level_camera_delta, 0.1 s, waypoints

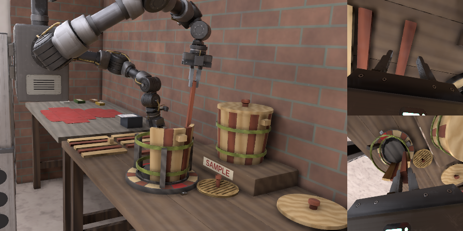R 87 136 1332, -7 100 -2, 98 7 16, 14. L -49 457 1668, 24 96 14, 52 0 -85, 62. Base. Camera 1311, 1 20 98, 100 -6 0

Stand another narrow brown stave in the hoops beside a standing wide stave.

R500505498500501500486 L500500500500502500484 B500500501
